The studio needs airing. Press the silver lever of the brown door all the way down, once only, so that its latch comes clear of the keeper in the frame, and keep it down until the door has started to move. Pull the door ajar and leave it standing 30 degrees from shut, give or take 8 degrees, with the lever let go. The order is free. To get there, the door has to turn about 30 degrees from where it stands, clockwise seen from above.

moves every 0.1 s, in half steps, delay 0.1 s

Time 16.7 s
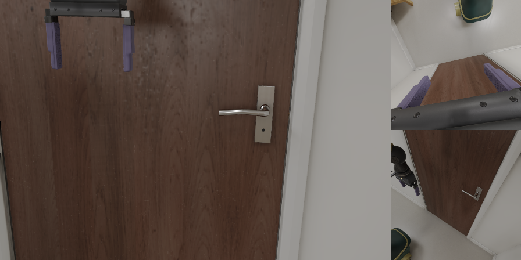C515 R460519408499600500400499508110e417406372

hold
R508500505502496498500
R517502512505490494500
R530504521507480491500
R543506531509472487500
R550508536512470485500
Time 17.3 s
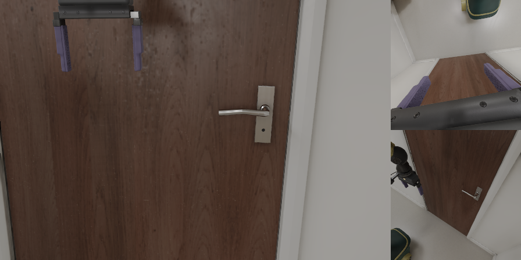C515 R466520412505600506400506494110e420408372

R550508536514468483500
R550508536514468483500
R550508536514468483500
R550510538514468485500
R548510537514468485500
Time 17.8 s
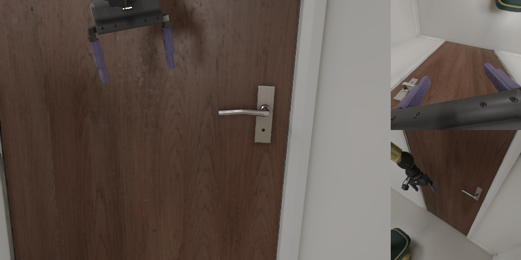C515 R480523423516596522408522467110e430413370

R548510535514470483500
R548510535514470483500
R546512537514468483500
R548512537514468485500
R548512535514468485500
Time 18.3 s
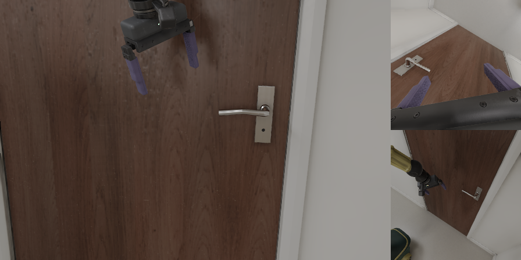C515 R493526433520590539427540445110e444422365

R548512535514470483500
R546514535514470483500
R544514537514468483500
R546516535514468485500
R546516535514468485500
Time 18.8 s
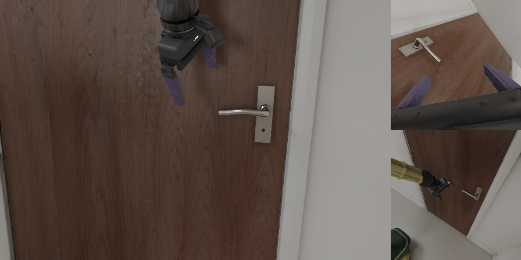C515 R505530442519582554450556434110e456434359

R544516537514468483500
R544518537514468483500
R544518535514470485500
R545518533514470485500
R537516530512474485500
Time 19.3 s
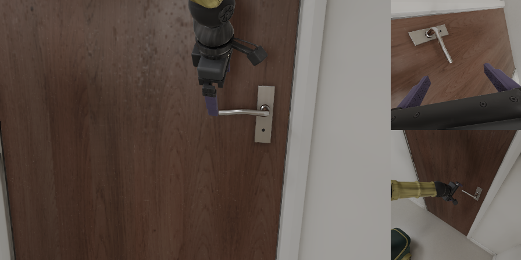C515 R517534453511572569480569431110e470458352

R528512521509480489500
R517506514505488494500
R508504505502496498500
R500500502
hold
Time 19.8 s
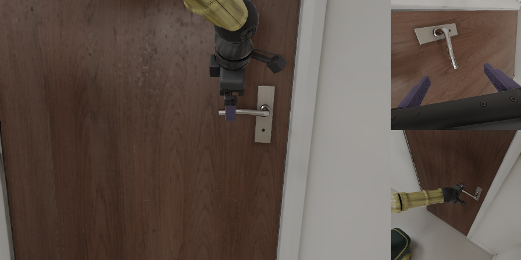C515 R523537457506567574494574433110e474475353

hold
hold
R502516520500500500478
R503532545500500500460
R503546567500500500460
R504554575500500498466
